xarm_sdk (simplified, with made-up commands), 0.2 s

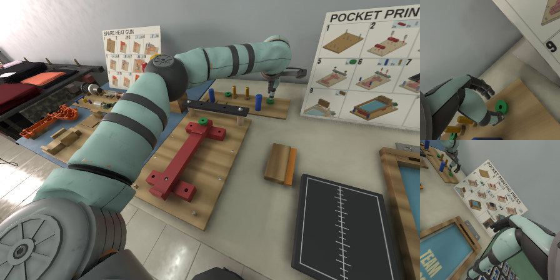R 540 -273 1084, 0 0 -100, 94 34 0, 81, tips 13 -10 103, 18 89 104, 3 90 105. L 743 215 897, 0 0 -100, -94 -35 0, 37, tips 13 -15 104, 20 -64 105, 5 -64 105. Base. Head 36 35. Camera 202 51 1252, 49 49 -72, 57 -81 -16
right.set_servo_cartesian([539.9, -272.9, 1084.5, 179.8, 0.1, 109.9])
right.set_gripper_position(850)
right.move_thumb(12.7, -10.5, 103.3)
right.move_index(17.8, 89.1, 104.2)
right.move_middle(3.4, 89.7, 105.2)
left.set_servo_cartesian([743.0, 214.7, 897.3, 179.9, 0.2, -69.8])
left.set_gripper_position(387)
left.move_thumb(12.9, -14.9, 104.2)
left.move_index(19.8, -64.1, 105.2)
left.move_middle(5.2, -64.4, 104.8)
base.move(0.0, 0.0, 0.0)
head.move(36.2, 34.6)

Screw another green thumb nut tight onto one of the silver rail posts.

right.set_servo_cartesian([539.7, -272.6, 1084.6, 179.8, 0.1, 109.9])
right.move_thumb(12.6, -10.3, 103.3)
right.move_index(17.8, 89.0, 104.3)
right.move_middle(3.4, 89.6, 105.3)
left.set_servo_cartesian([742.6, 215.2, 891.7, 179.9, 0.2, -69.8])
left.set_gripper_position(386)
left.move_thumb(13.0, -14.6, 104.2)
left.move_index(19.7, -64.0, 105.9)
left.move_middle(5.2, -63.9, 104.8)
